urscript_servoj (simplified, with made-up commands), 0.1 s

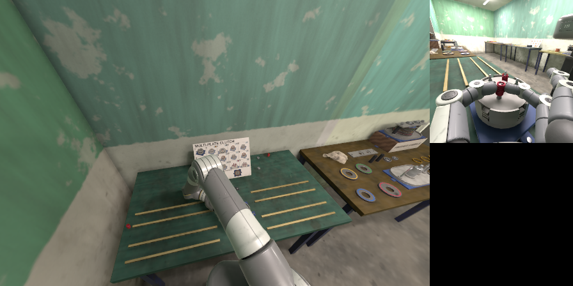R joints -30 73 5 85 -94 138 -153, 436 58 85, -33 -94 -4, -94 33 0, 13, tips 0 -20 158, 30 100 173, 0 16 160, -30 102 173. Torso joints 804. Base. Camera 26 159 865, 78 2 -63, 3 -100 0
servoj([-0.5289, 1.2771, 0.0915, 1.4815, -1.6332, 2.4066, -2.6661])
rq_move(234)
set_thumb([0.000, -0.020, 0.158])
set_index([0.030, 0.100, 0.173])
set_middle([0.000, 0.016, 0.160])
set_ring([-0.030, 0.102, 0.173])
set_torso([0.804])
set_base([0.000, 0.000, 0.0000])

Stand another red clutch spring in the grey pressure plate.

servoj([-0.5284, 1.2899, 0.0920, 1.4705, -1.6311, 2.4011, -2.6618])
rq_move(255)
set_thumb([0.000, -0.018, 0.156])
set_middle([0.000, 0.011, 0.158])
set_base([0.000, 0.000, 0.0004])
